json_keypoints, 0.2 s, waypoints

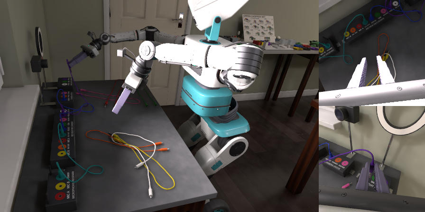R 708 -426 878, 80 32 -51, 36 -93 -1, 13. L 535 202 921, 39 -17 -91, -42 -91 0, 30. Base. Camera 668 993 1370, -31 -82 -47, -95 31 9
{"right": {"points": [611.9, -463.6, 938.6, 702.2, -410.3, 878.0, 714.0, -440.7, 877.7]}, "left": {"points": [488.3, 223.2, 1029.8, 524.3, 179.7, 921.1, 545.2, 224.8, 921.3]}, "base": [0.0, 0.0, 0.000]}

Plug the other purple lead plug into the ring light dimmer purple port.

{"right": {"points": [628.9, -505.4, 904.4, 729.2, -456.4, 859.3, 736.3, -475.1, 859.3]}, "left": {"points": [488.5, 223.0, 1029.7, 524.5, 179.6, 920.9, 545.3, 224.6, 921.1]}, "base": [0.1, -0.1, 0.000]}
